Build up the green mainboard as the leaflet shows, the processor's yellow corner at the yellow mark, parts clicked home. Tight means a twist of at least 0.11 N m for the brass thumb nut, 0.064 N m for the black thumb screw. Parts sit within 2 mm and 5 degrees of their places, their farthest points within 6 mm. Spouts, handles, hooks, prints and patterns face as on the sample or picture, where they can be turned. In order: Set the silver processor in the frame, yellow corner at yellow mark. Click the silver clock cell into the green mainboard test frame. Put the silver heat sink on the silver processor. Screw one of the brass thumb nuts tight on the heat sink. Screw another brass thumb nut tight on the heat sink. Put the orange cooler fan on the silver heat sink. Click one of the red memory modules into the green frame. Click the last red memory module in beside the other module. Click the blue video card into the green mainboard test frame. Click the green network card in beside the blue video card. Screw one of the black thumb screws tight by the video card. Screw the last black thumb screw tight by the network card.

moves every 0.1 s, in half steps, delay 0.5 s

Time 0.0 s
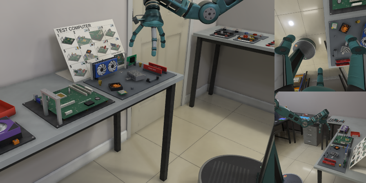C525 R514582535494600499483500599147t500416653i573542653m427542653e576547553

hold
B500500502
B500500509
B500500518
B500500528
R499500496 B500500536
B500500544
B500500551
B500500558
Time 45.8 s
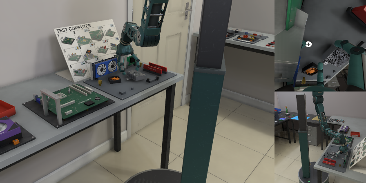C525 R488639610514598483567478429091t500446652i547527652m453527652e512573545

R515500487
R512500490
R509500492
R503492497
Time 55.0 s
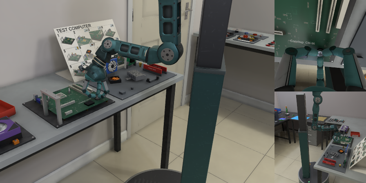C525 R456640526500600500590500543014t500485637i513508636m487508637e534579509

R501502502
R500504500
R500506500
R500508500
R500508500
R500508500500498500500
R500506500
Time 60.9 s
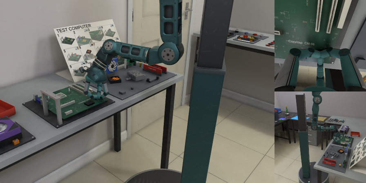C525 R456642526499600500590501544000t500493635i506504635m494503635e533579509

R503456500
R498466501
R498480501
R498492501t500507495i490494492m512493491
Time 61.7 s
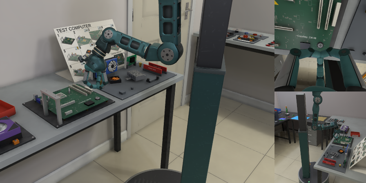C525 R456628526500600500590500544000t500493636i506504636m494503637e533579509

Rt500480514i514508512m486508511
Rt500453520i536521519m464521519
Rt500434513i559534514m439535514
Rt500450504i549528506m450529505
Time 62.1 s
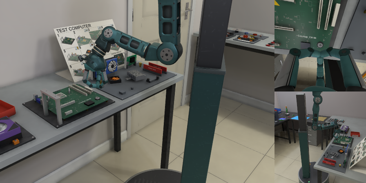C525 R456628526500600500590500544000t500492637i507504636m494504637e533579510

Rt500469496i533519497m469518497
Rt500486497i515508496m485509496
Rt500493498
Rt500497499
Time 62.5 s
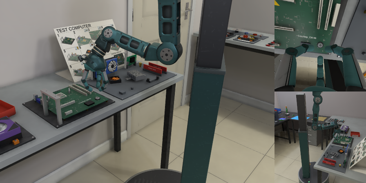C525 R456628526500600500590500544053t500460655i529517653m472516653e533579510

Rt500501499i500500499m500500499
R506496508t500510500i495497500m506497500
R515492521t500513500i490494500m510494500
R530492545501502502500t500512500i490494500m509495500
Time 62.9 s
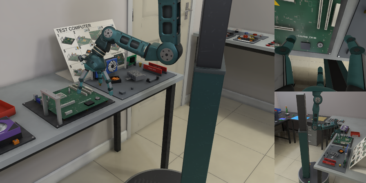C525 R456628526500600500590500544147t500416653i572541653m429541654e533579510

R545496569501504502500t500508499i491495499m509495499
R554500583500506500500i491495499m508495499
R556504586497508500500t500504500i491495500m509495500
R558506587494512500500t500505500i490494500m510494500
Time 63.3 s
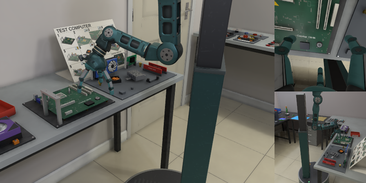C525 R457627527500600500590500544143t500421653i570540653m430540653e533579509

R559508589492518499500t500507500i489494500m510494500
R559506589493524498500t500508500i490494500m510494500
R559500589499528498500t500508500i496497500m508495500
R557500590507526499500t500508500i496497500m504498500
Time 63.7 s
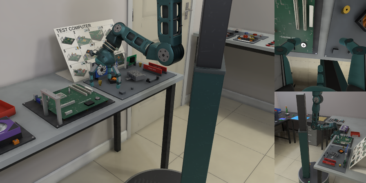C525 R467627542499600500591501540117t500432652i557533652m442533652e533579506

R555502590513522500500t500508500i497498500m503498500
R553504588513516500500t500503500i499500500m501500500
R551504585510512497500t500504500i490494499m510494499
R545506575505508496500i499499500m501499500
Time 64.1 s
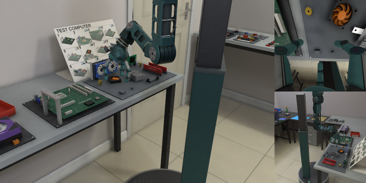C525 R480628561498600494596504526093t500440652i545526652m454527653e526580509

R536506559499504496500t500506500i494496499m506497499
R528504542t500502500i504502500m496502500
R517504527497502497500
R511504517497500497500
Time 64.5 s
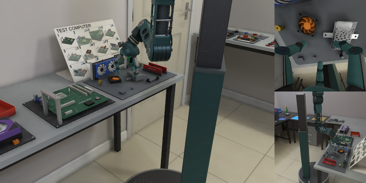C525 R492628581496600502599503511084t500448652i543525652m457525653e523580516

R506504510497500497500
R502504506
hold
hold
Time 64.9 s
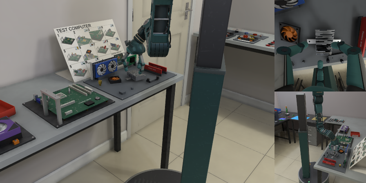C525 R500630593499600502600501508075t500452652i539523652m461523652e522579527

hold
hold
R502510499
R504520499
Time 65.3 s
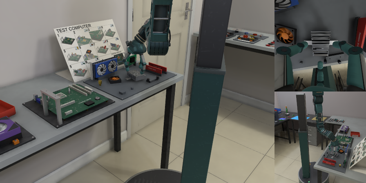C525 R501630595500600500600500508080t500452652i542524652m458524652e522578531

R503526500498500501500
R501526502
R500522500
R500516500
hold
R500502500
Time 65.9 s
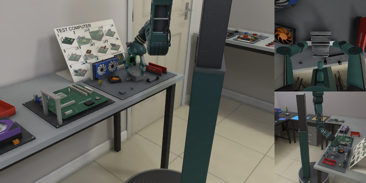C525 R501633595500600500600500508080t500452652i542524652m458524652e522578530

hold
hold
Rt500503500i498499500m502499500
Rt500508500i493496500m507496500
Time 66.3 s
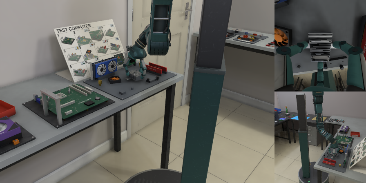C525 R501638595500600499600500508080t500452652i542524652m458524652e522578531

Rt500502500i497498500m503499500
Rt500509499i488493498m512493498
Rt500503500i498499500m503498500
Rt500505500i501500500m500500501
Rt500507499i491495499m509495499
Rt500515496i479488494m520488494
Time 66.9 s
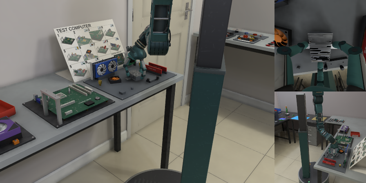C525 R501638595500600500600500508075t500455652i540523652m460523652e522578531

Rt500522493i470483489m529484488
R500498500i472484489
R500494500m526485489
R500488500
R500482500
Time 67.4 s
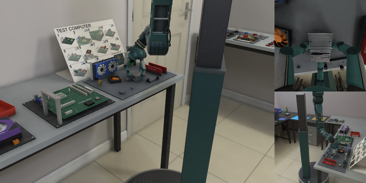C525 R501638595500600500600500508065t500459652i536521652m464521653e522578531

R500482500
R500484500
R500490500
hold
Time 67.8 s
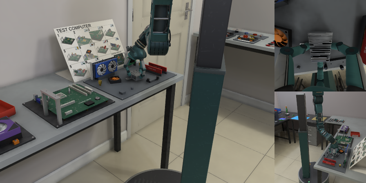C525 R501638595500600499600500508061t500460652i534520652m467519652e522578531

hold
R493482495
R483468486500498500500
R459466467500496500500
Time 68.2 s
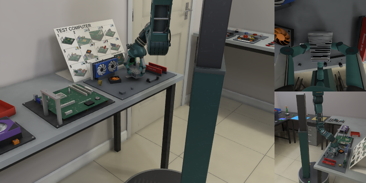C525 R501634595500600500600500508061t500460652i534520652m467519652e522578531

R436470449500496500500
R424476441500494500500
R420486436500494500500
R418492436501494502500
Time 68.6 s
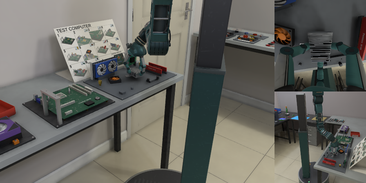C525 R501633595500600499600500508061t500460652i534520652m467519652e522578530

R419496437501494502500
R419498437498494501500
R418498436498494501500
R418496436500494503500
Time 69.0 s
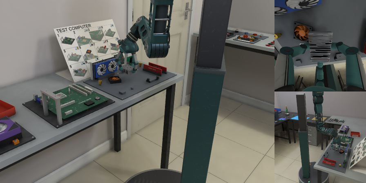C525 R489626585500600499599500512061t500460652i534520652m467519652e521579524

R419496437500494503500
R419496437
R419498437501494502500
R419498437501494502500m526486490
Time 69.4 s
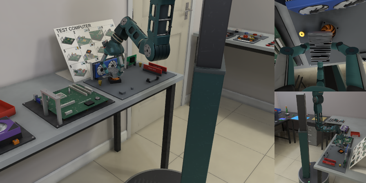C525 R471625571501600500599499516061t500460652i534520652m467519652e520580518

R416496437498494501500m526486490
R418496436498494501500m526486490
R419498437498494501500m526487490
R423498439500494503500m526487490
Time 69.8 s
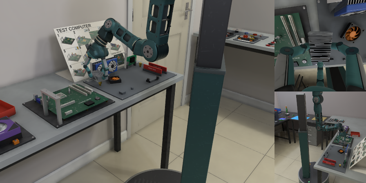C525 R452625557500600500598500520061t500460652i534520652m467519652e518580518

R427498444500494503500m526487490
R440500454m526487490
R456502466500498500500m526487490
R472506479500498500500m526487490
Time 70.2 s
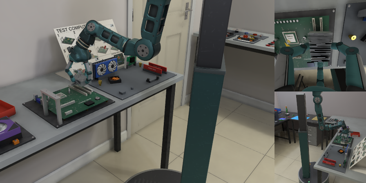C525 R434625543501600500597499525061t500460652i534520652m467519652e510579520

R484506487m526487490
R495508494m526487490
R497506500m526487490
Rm527487490
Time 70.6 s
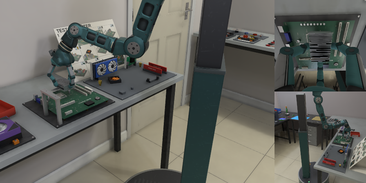C525 R418625530500600500596500528061t500460652i534520652m467519652e499576520

Rm527487490
Ri473484489m527487490
Ri473484489m527487490
Ri473484489m527487490
